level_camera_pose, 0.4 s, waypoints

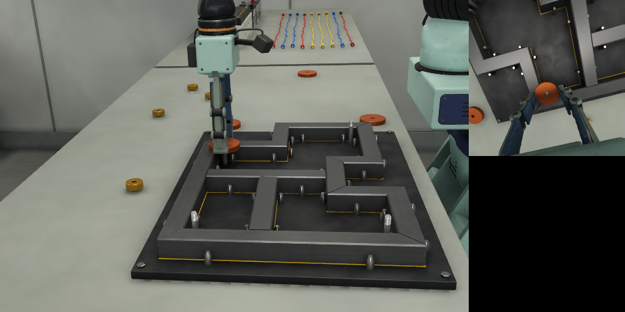R -35 335 941, 0 100 0, -13 0 -99, 56. Base. Camera 1251, -2 37 93, 100 5 0
R491584485500600500487500401056 B500500500

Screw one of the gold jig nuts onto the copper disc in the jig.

R491583485500600500488500401064
